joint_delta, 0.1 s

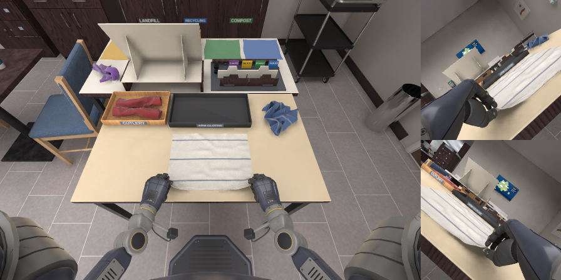R joints -37 -43 10 103 60 17 -46, 348 -161 34, 55 12 -83, 81 17 56, 2, tips 15 38 124, 21 56 126, 4 55 125, -13 56 122, -28 56 110. L joints -31 -42 8 103 52 14 -42, 349 158 35, 55 -11 -83, -81 17 -56, 2, tips 14 -37 124, 21 -53 126, 4 -56 125, -12 -55 122, -27 -56 109. Torso joints 708. Base. Head 0 56. Camera 102 0 707, 56 0 -83, 0 -100 0

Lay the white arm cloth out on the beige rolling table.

R521503495506504481481516t500489500i500509500m500509500r500509500l500508500 L511499498506502488494516t502509500i500486499m500491500r500491500l501493500 B500500500
